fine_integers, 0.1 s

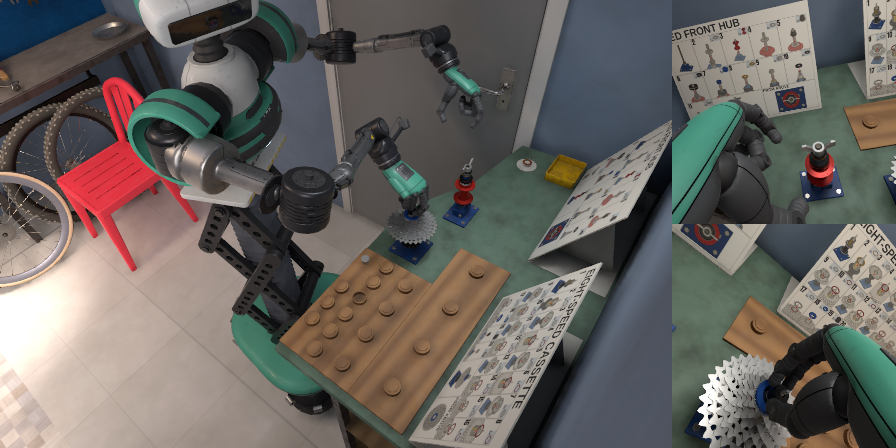R 447 0 159, 3 -4 -100, 90 -43 4, 12, tips 15 31 124, 24 57 125, 7 60 125, -10 43 56, -22 42 51. L 525 214 271, -8 -42 -90, -98 19 -1, 40, tips 15 -9 117, 15 -85 118, 6 -43 75, -9 -40 66, -21 -39 60. Base. Camera 567 -792 995, -26 62 -74, 95 28 -10
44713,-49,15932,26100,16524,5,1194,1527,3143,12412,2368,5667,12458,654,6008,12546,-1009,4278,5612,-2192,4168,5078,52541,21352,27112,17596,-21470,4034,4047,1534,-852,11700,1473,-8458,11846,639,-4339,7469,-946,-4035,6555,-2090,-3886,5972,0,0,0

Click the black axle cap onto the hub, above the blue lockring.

44689,51,15598,26099,16531,18,0,1512,3862,12218,2299,5467,12360,615,5326,12268,-1059,4233,5576,-2152,4169,5068,52538,21359,27110,17595,-21468,4035,4019,1580,-903,11702,1509,-8410,11798,638,-4337,7459,-947,-4037,6465,-2068,-3880,5975,0,1,0
